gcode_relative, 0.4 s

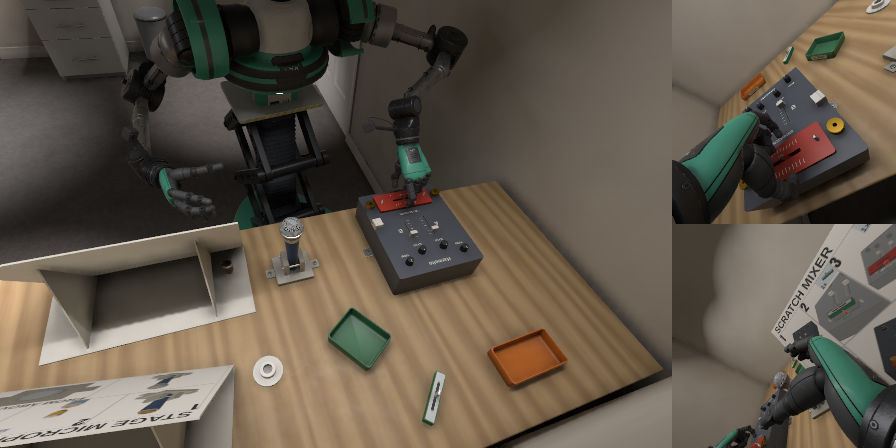R 393 -299 213, 45 88 16, 89 -46 0, 96, tips 15 -12 123, 21 106 124, 4 106 125, -13 107 122, -28 104 102. L 502 151 99, 2 -1 -100, -99 17 -2, 40, tips 15 -9 116, 15 -85 117, 6 -44 74, -10 -40 66, -21 -39 59. Base. Camera 983 -368 744, -54 36 -76, 48 88 8

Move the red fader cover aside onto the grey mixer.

T2 G91 G1 X0.6 Y-0.1 Z-18.9 A0.1 B0.1 C-0.8 S39.8
